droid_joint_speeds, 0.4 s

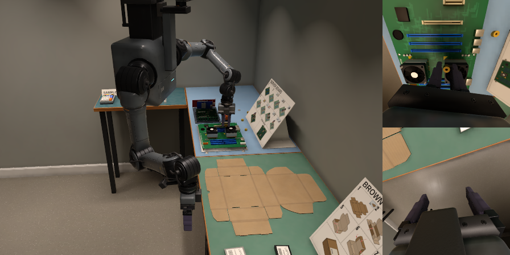R joints -3 -5 39 121 -5 -115 -48, 313 -447 99, 0 0 -100, 24 -97 0, 94. L joints 52 78 -80 125 -71 -21 52, 296 365 86, 0 0 -100, 99 16 0, 23. Torso joints 498. Base. Camera 578 -1293 897, -25 86 -45, 96 28 -1

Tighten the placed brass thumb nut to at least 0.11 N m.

[0.00, 0.00, 0.00, 0.00, 0.00, 0.00, 0.00, 0.00, -0.10, 0.00, 0.11, 0.00, -0.01, -0.02, 2.10, 0.76, -0.001, 0.000, 0.000, 0.000]
